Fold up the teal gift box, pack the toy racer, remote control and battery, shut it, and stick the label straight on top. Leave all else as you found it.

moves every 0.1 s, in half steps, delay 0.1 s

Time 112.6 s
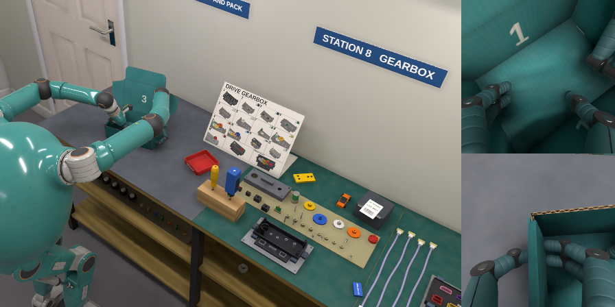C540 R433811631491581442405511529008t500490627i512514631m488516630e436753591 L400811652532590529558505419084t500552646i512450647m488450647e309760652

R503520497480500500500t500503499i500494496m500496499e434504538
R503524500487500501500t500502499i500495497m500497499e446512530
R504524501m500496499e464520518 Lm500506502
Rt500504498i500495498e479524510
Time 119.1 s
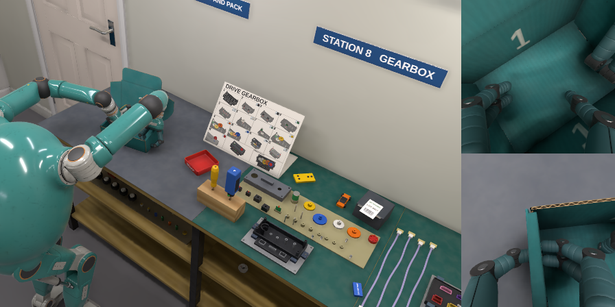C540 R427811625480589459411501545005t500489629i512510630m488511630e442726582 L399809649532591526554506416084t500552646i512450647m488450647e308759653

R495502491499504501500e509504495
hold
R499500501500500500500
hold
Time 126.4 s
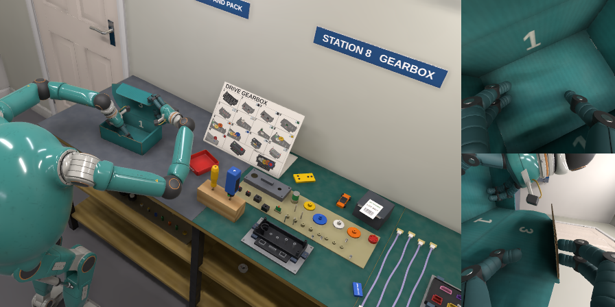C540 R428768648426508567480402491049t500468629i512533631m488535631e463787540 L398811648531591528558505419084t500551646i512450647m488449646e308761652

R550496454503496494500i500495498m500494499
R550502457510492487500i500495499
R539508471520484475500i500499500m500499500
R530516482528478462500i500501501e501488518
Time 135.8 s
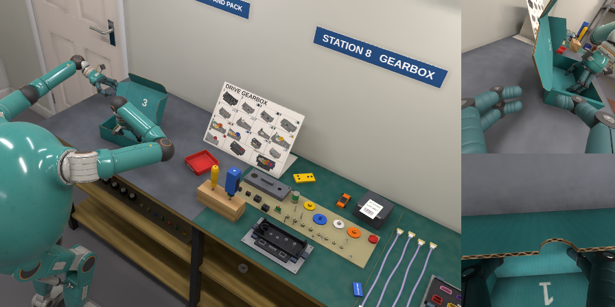C540 R404810637509597524410497544092t500445646i512553647m488554647e452770574 L376786692581544461469476408045t500532630i512469630m488469631e289772654

L501502501
R501522499i500504500 L517500489
R501524499 L537498472
L536494462
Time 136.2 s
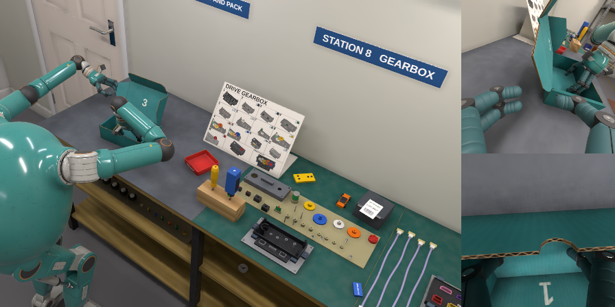C540 R404810637509597524410497544092t500445646i512553647m488554647e452770574 L377786691581544461469476408045t500532630i512469630m488469631e289773653

L518490458
R501524499499500501500i500504500 L495488455
L480484453
L474482453
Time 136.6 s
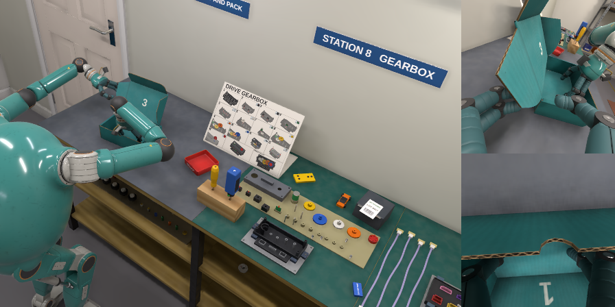C540 R404810637509597524410497544092t500445645i512553646m488554647e452770574 L381784681581545461469476408045t500532630i512469630m488469631e281777652

Ri500505501 L474482453i500501500
Rt500499501 L478488452500500500500
L481498449500498500500
Ri500505500 L487508446500496500500m500503500
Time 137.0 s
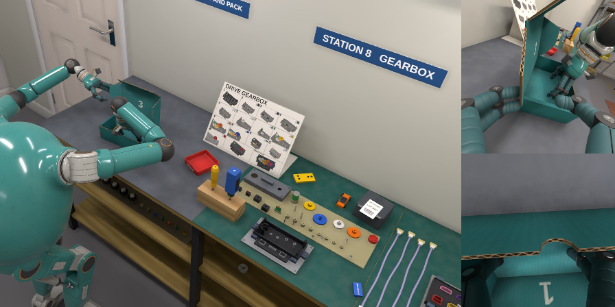C540 R404810637509597524410497544092t500445646i512553647m488554647e452770574 L376781672581545462469477408046t500532630i512469631m488467631e273779651

Rt500499500 L491514445500496500500i500502500
L505516448504492499500m500505499
Ri500506500 L524516452511486497500
Rt500499500i500506500 L539506465510484499500m500502499
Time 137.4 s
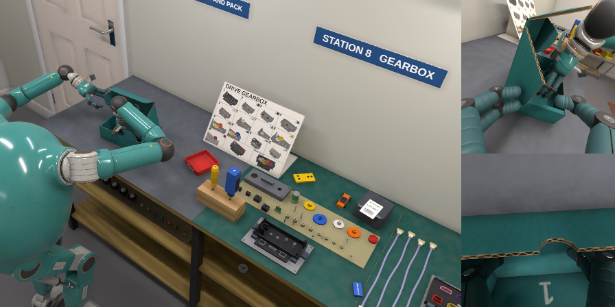C540 R404810637509597524410497544092t500445646i512553647m488554647e452770574 L374783660583545467474478406046t500532630i512469631m488469631e264783648

L550492483506482500500m500499500
L558480500499480504500i500502500
Ri500507500 L563476511491478511500
L570478524484476515500i500502500
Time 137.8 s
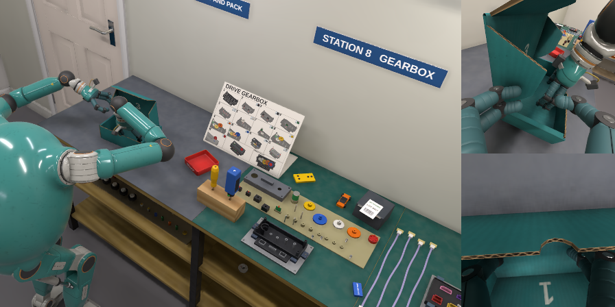C540 R404810637509597524410497544092t500445645i512553647m488554647e452770574 L383781656586547480487482402045t500532629i512469630m488470630e266781649

L573480535480472519500
Ri500507499 L566488539474474525500
L554498539471476528500i500500501
Ri500507499 L546508539468478528500
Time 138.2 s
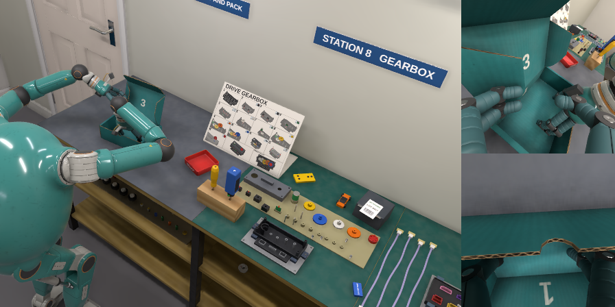C540 R404810637509597525410497544092t500445645i512554647m488554647e452770574 L397777662581557488509468406044t500532629i512471630m488470630e282772654

L545512540468480528500
L544522543467484529500
Ri500505500 L543532545466490528500i500499500
L533534537474494519500
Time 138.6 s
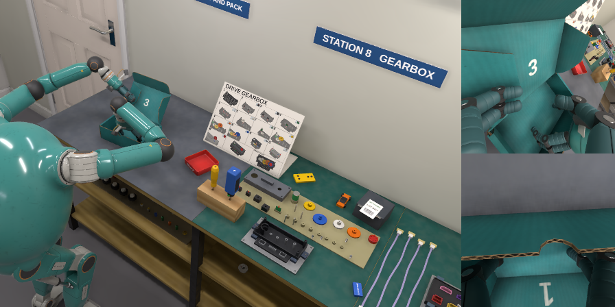C540 R404810637509597524410497544093t500445645i512556646m488554647e452770574 L406780670570570485531452418044t500532629i512471631m488470630e300764654

Rt500498501 L519528526486498508500
Ri500504501 L497510506503504494500i500498501
L469484480517514478500
Ri500503501 L448468464527520468500
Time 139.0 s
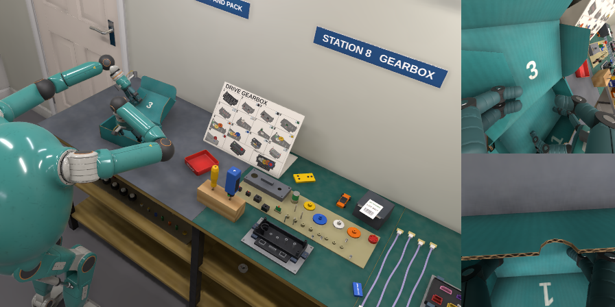C540 R404810637509597524410498544093t500445646i512556646m488554647e452770574 L409783673566572479533446422044t500532629i512471631m488470630e304763653

Ri500502500 L440464458529524464500
R501524499 L431470461529528464500i500498500
L419482470528534465500
Ri500502500 L407492481523536469500i500498500
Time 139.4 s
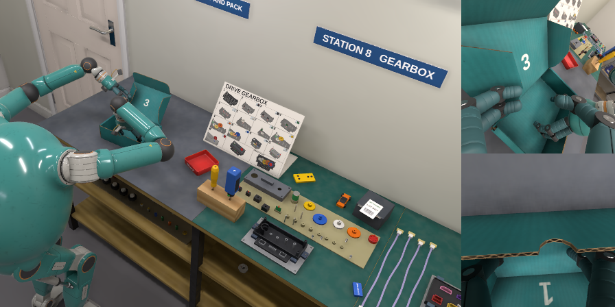C540 R404810637509597524410497544093t500445646i512556647m488554647e452770574 L398777666578559480509457410045t500532629i512470631m488470630e288770654

L403494491513532476500i500499500
Rt500499500 L402496500506526492500i500501500
Ri500502501 L402504502507516516500
Ri500501501 L402510505509510533500
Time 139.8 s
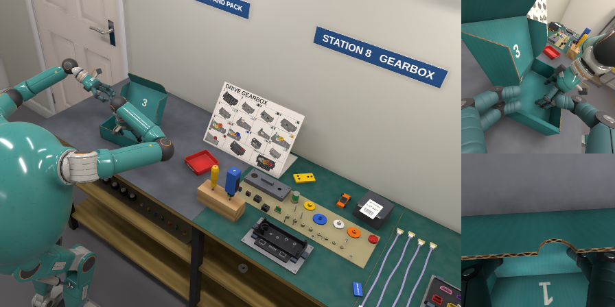C540 R404810638509597524410497544093t500444646i512555646m488554647e452770574 L377775663581550468483468407045t500532629i512468631m488470630e270777651

L401514507508506540500
L422516506506504533500
Ri500501500 L460510505504504518500
L491504503
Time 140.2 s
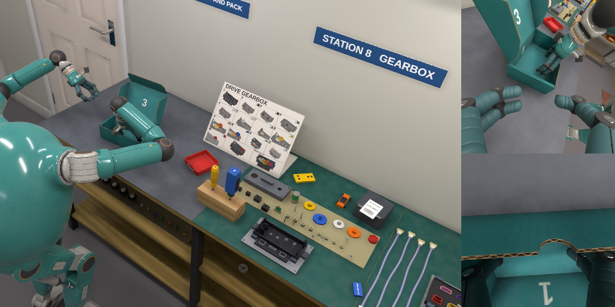C540 R404810638509597525410497544093t500444646i512555647m488554647e452770574 L356778664564570468486471405045t500532629i512469631m488470630e259767651

Ri500501500
hold
Ri500500501
R501520499t500501500
R501492499t500501500
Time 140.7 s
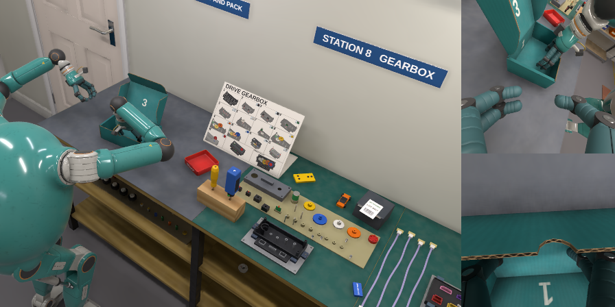C540 R404810638509597524410497544093t500444645i512555646m488554647e452770574 L356778664563571468485470406045t500532629i512469631m488470630e259767651

R501456499
R501420501i500499500e504448510
R500410500500500500500e505424509
R503412500e506410506
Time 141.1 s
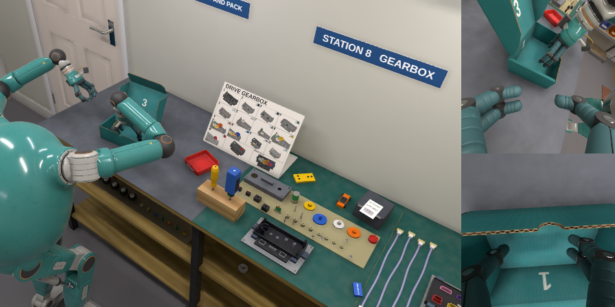C540 R404801637508597524410497544093t500445645i512555647m488554647e452765575 L356778664563571468485470406045t500532629i512469631m488470630e259767651

R501416501e501418504
R500448500e499454501
R500478500e499486501
hold
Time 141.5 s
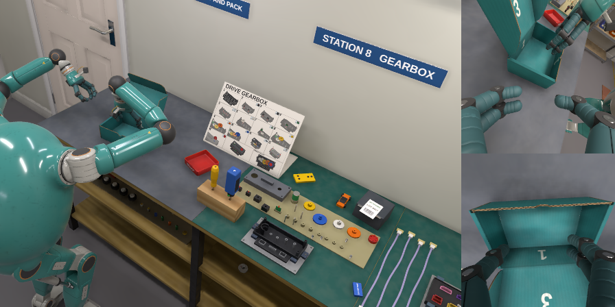C540 R404785637509597524410497544092t500445645i512555647m488554647e453749576 L356778664563571468485470406045t500532629i512469631m488470630e259767651

hold
hold
hold
R499502499
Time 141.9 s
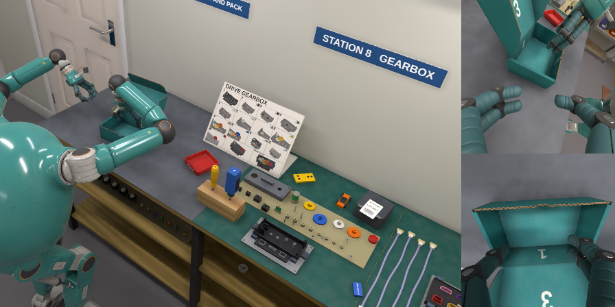C540 R405785637509597523410497544092t500445645i512555647m488554647e453749576 L356778664563571468485470406045t500532629i512469631m488470630e259767651

R499500499
R499500499
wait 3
Lt500504505i500496504m500496505
Lt500512512i500483513m500483513
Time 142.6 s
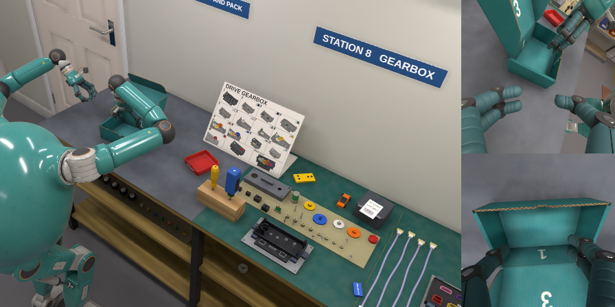C540 R404785637509597523410497544092t500445645i512555647m488554647e453749576 L356778664563571468485470406047t500533631i512469632m488469632e259767651

Lt500532516i500468516m500468516
Lt500533511i500465510m500465510
Lt500525504i500479504m500478504
Lt500515499i500489500m500489500
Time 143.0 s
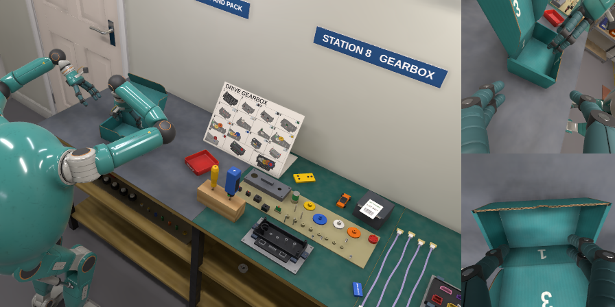C540 R404785637509597523410497544092t500445645i512555647m488554647e453749576 L356778664563571468485470406113t500565647i512434647m488434647e259767651

Li500495499m500495499
hold
Lm500498500
Rt500497501i500502500m500503500 Li500499500m500499500
Rt500491502i500508501m500509501
Rt500487501i500515500m500513501
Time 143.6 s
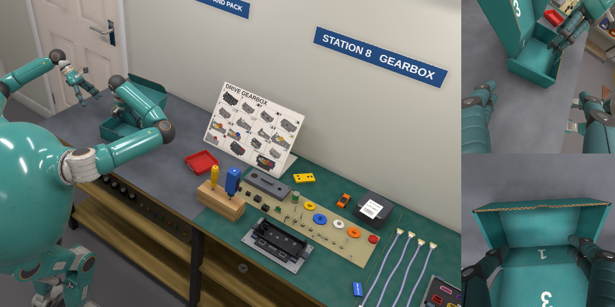C540 R404785637509597523410497544096t500443646i512556647m488556647e453749576 L356778664563571468485470406126t500575645i512426646m488426647e259767651

Rt500485500i500515500m500515500
Rt500490499i500511499m500511499
Rt500493498
Rt500497499
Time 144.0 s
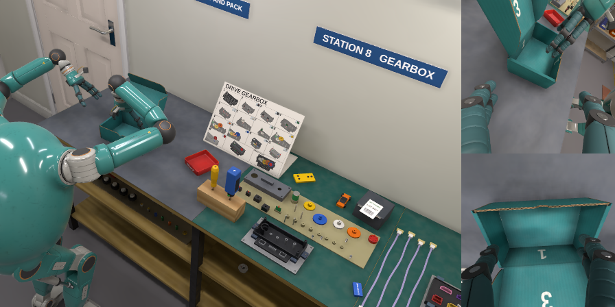C540 R404785637509597523410497544126t500427646i512573647m488573647e453749576 L356778664563571468485470406126t500575645i512426647m488426647e259767651

hold
R501496499 L499500501499496501500
R511466495e506460489 L490502504491482517500
R521432490e512436478 L477504508482466534500
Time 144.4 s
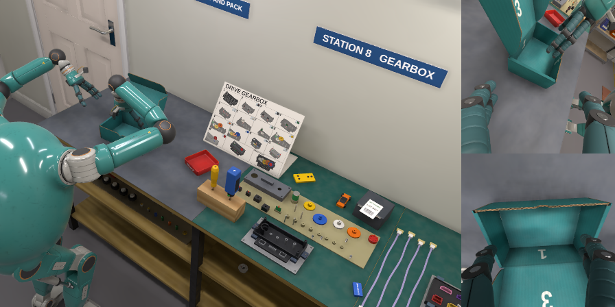C540 R405784637509597523410497544126t500424645i512574647m488574647e453749576 L356778664562572469488469406126t500575645i512426647m488426647e259767651

R530404485e512422472 L472504508481454541500
R536394482e509422469 L470508509479450542500e497480503
R537386481e504418463 L470508509482448542500e506468506
R536384482e498410460 L470502512485444542500e506456506
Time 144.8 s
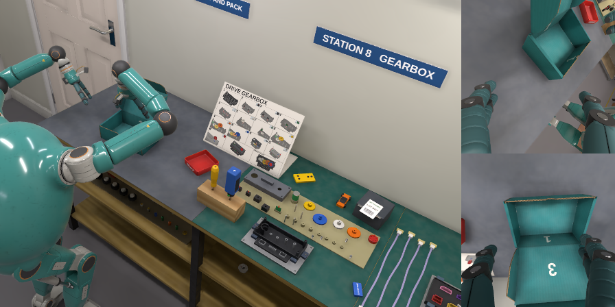C540 R411763633509597523410497544126t500424645i512574647m488574647e455734571 L349780666548584476530458414126t500575645i512426647m488426647e259761652

R533394482e494424465 L469504511487440541500
R529412486e491438470 L467506509488436539500
R517446492e493462481 L469508511492436538500
R507480496e497484491 L470506512496436537500
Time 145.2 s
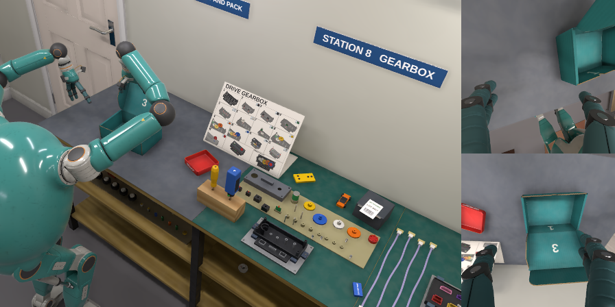C540 R418742630508597523410497544126t500424645i512574647m488574647e453716562 L341781669527595487579470447126t500575645i512426647m488426647e260752652

L472506511499438534500
L473506509502438531500
L472506508505440528500e506468500
L473506509508442526500e504460499
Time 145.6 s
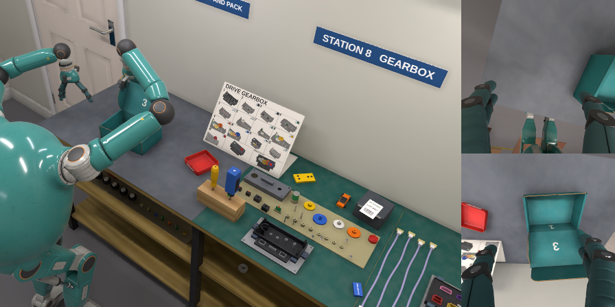C540 R418742630509597523410497544126t500424645i512574647m488574647e453716562 L335783672507600497599492488126t500575645i512426647m488426647e262746653

L481504507507460519500e504470499
hold
L500500500
hold
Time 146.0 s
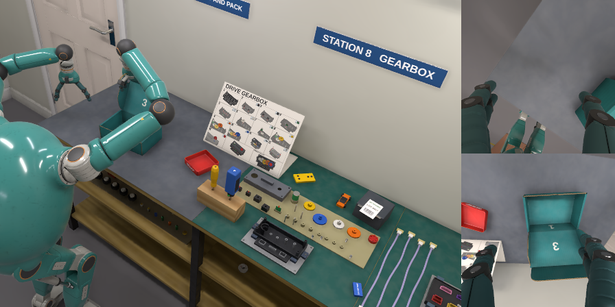C540 R418742630509597523410497544126t500424645i512574647m488574647e453716562 L332783673499600501600501506126t500575645i512426647m488426647e262742653

hold
hold
hold
L500498497
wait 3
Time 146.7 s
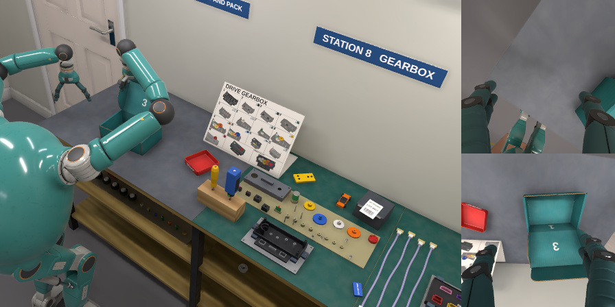C540 R418742630509597523410497544126t500424645i512574647m488574647e453716562 L332783672500600500600500505126t500575645i512426647m488426647e262742653

B500499500
B500495500
B499489499
B499483498
B499478498
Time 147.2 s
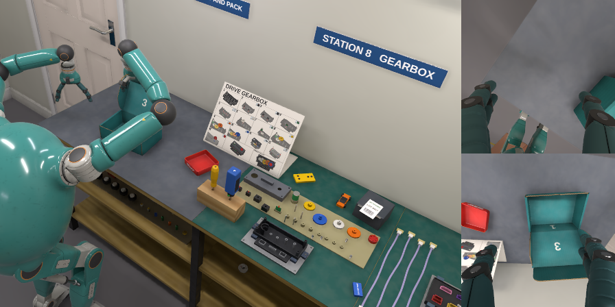C540 R421742628509597523410498545126t500424645i512574647m488574647e455716561 L335783671500600500600500505126t500575645i512426647m488426647e264742652

B498473498
B498469497
L501500499 B498467497
B498465497
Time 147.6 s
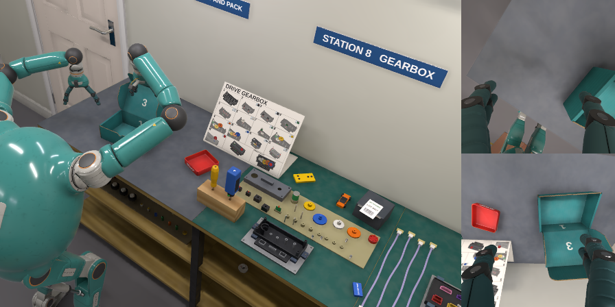C540 R434742620509597523411497545126t500424645i512574647m488574647e468716552 L348783664500600500600500504126t500575645i512426647m488426647e278742645

B498464497
B498464496
B498465497
B498468497
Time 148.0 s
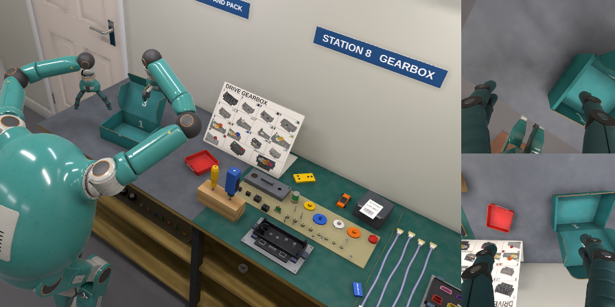C540 R448742612509597523411497546126t500424645i512574647m488574647e482716543 L363783656500600500600500503126t500575645i512426647m488426647e293742638

B498472497
B498477498
B499481499
B500487499
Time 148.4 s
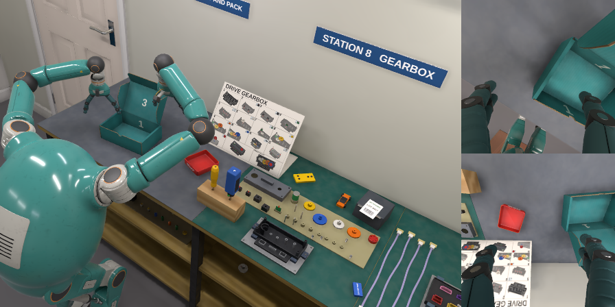C540 R457742606509597523412497547126t500424645i512574647m488574647e490716538 L372783651499600500600501503126t500575645i512426647m488426647e301742634

B500492499
hold
B500498500
B499496499
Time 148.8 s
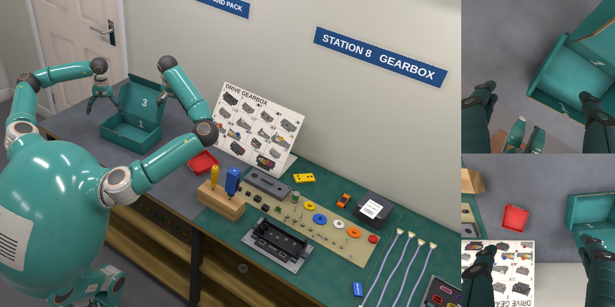C540 R460742605509597523412497547126t500424645i512574647m488574647e493716536 L375783650500600500600500502126t500575645i512426647m488426647e305742632

B499493499
B499490499
B499487499
B499485498
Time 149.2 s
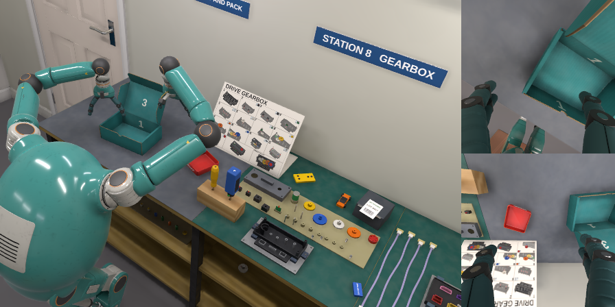C540 R463742603509597523412497547126t500424645i512574647m488574647e495716534 L378783648500600500600500502126t500575645i512426647m488426647e307742631

B499483498
B499480498
B498478498
B498476498
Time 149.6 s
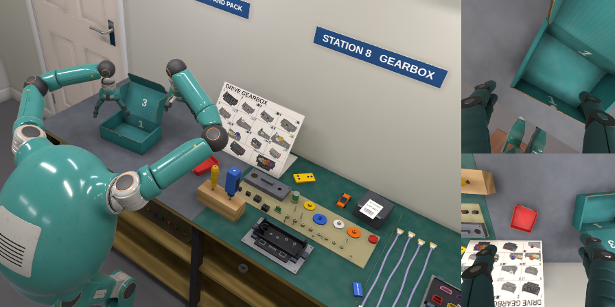C540 R471742597509597523412497548126t500424645i512574647m488574647e504716528 L387783643500600500600500502126t500575645i512426647m488426647e316742626

B498474497
B498472497
B498470497
B497468497
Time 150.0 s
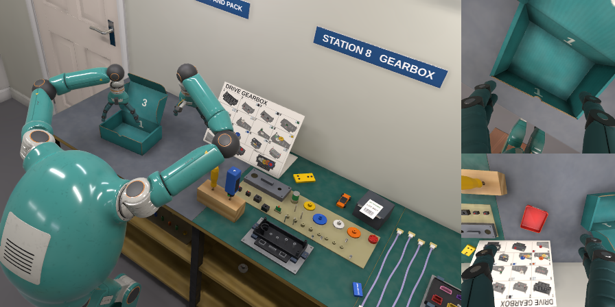C540 R480742591510597523412497548126t500424645i512574647m488574647e511716523 L396783638500600500600500501126t500575645i512426647m488426647e325742622

B497467496
B497465496
B498464496
B497462497
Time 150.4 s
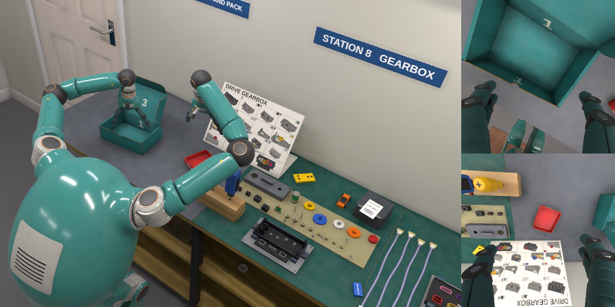C540 R494742582510597523413497549126t500424645i512574647m488574647e524716514 L410783629500600500600500500126t500575645i512426647m488426647e338742615

B497462496
B497461496
B497461496
B497460496
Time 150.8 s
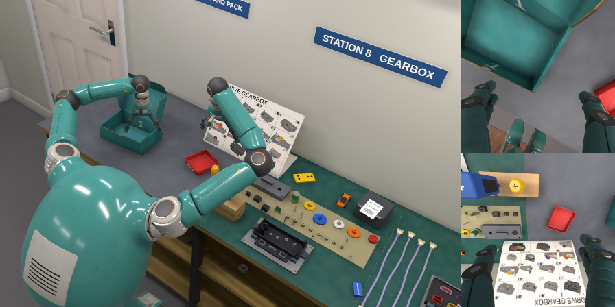C540 R509742572510597522414497550126t500424645i512574647m488574647e538716503 L426783620500600500600500499126t500575645i512426647m488426647e353742606

B497459496
B497459496
B497460496
B496460495
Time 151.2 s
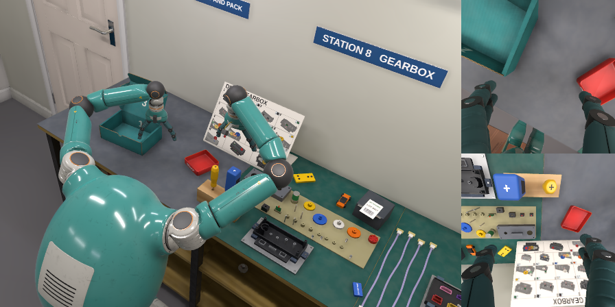C540 R525742561510597522414497551126t500424645i512574647m488574647e552716492 L442783610500600500600500497126t500575645i512426647m488426647e369742597

B496460496
B497460496
B497461496
B497462496
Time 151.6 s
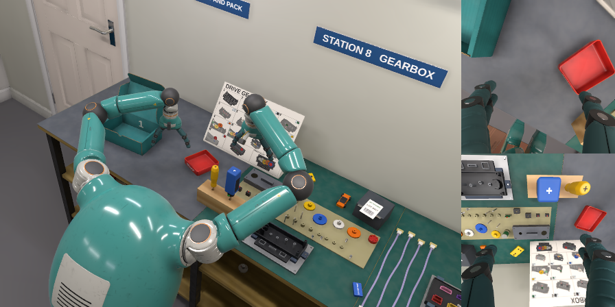C540 R540742549511597522415497552126t500424645i512574647m488574647e567716480 L458783600500600500600500496126t500575645i512426647m488426647e385742588

B497463496
B497464496
B498466496
B498467497
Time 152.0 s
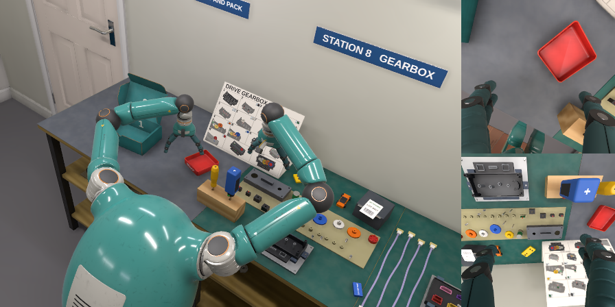C540 R555742538511597522416497554126t500424645i512574647m488574647e583716467 L474783589500600500600500495126t500575645i512426647m488426647e403742577

B498468497
B497470497
B497472497
B498474497
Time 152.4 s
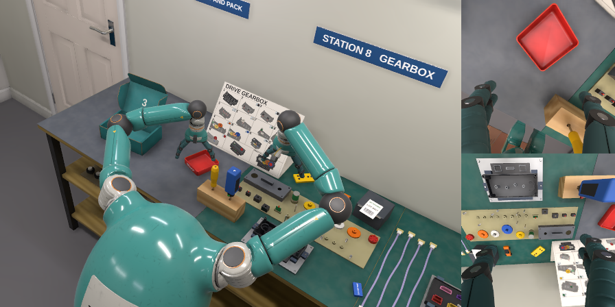C540 R566742530511597522416497554126t500424645i512574647m488574647e592716460 L485783582500600500600501494126t500575645i512426647m488426647e412742571

B499476498
B499478498
B498481498
B498483498
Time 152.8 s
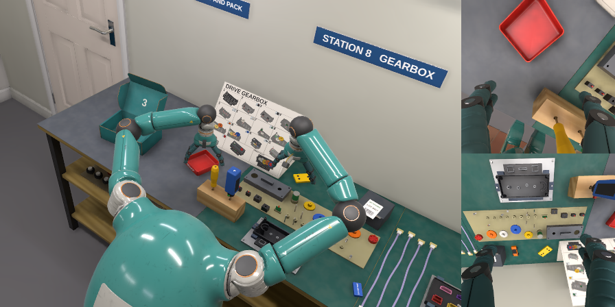C540 R575742523511597522416497555126t500424645i512574647m488574647e602716451 L495783576500600500600501493126t500575645i512426647m488426647e423742564

B499485498
B499488499
B499491499
B500493499
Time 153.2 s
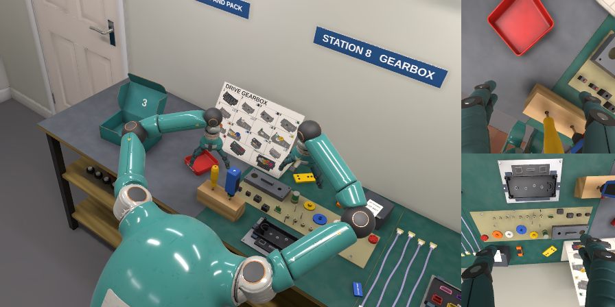C540 R579742519511597522417497555126t500424645i512574647m488574647e605716448 L499783572499600500600501493126t500575645i512426647m488426647e427742562

B500495499
hold
B502497500
B507493500
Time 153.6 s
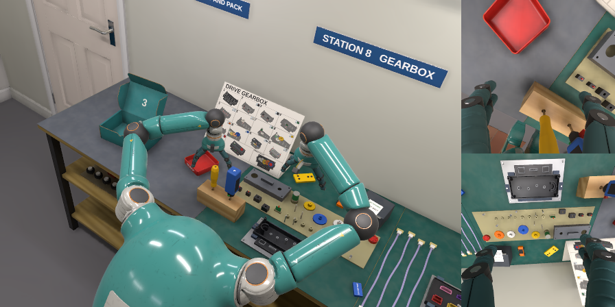C540 R581742518511597522417497555126t500424645i512574647m488574647e607716446 L501783571500600500600500493126t500575645i512426647m488426647e429742561

R501500501 B513486499
B518480498
B522475497
B526471497
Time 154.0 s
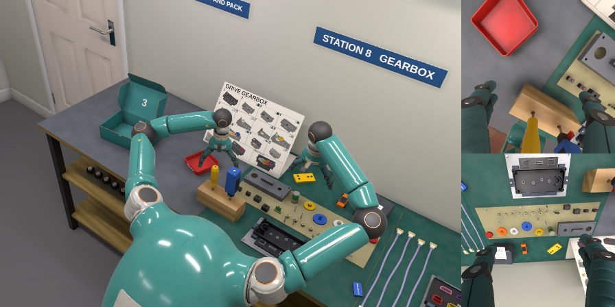C540 R590742519512597522417497556126t500424645i512574647m488574647e614716447 L510783573500600500600500492126t500575645i512426647m488426647e436742562

B529468497
B531466497
B532464497
B533464497
